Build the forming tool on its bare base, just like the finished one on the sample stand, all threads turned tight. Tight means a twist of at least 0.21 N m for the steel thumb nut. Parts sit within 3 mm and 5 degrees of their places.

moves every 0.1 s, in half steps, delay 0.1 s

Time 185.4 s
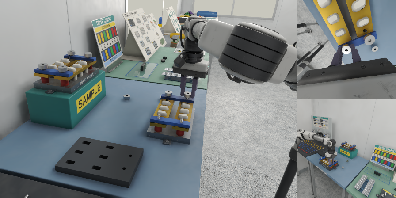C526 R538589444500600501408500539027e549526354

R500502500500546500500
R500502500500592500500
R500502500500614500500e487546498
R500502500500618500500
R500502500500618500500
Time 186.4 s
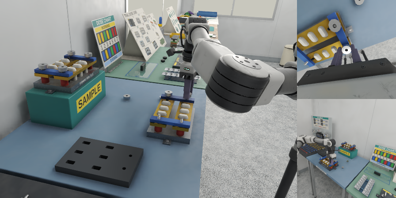C526 R539589444499600500548500588027e545540354

R499502503500616500500e496516501
R499502503502618499500e501500502
R499502503502618499500
R501502502500618500500e500500500
R501502502500618500500e502490499
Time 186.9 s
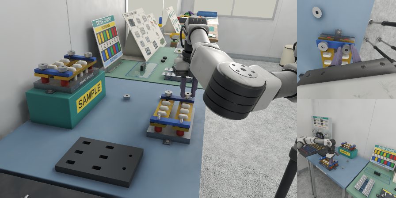C526 R538589444500600500600500503027e544544354

R501502504500618500500
R501502504500618500500e496514501
R501502504502618499500e501498502
R501502502499618498500
R501502502500618500500
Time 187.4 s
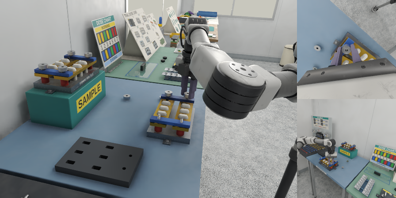C526 R538589444499600501552501415027e544544354

R501502502500618500500e501496502
R501500502500618500500e502488499
R503500501500618500500
R503500501499616498500e498504501
R503500501499616498500e501490502
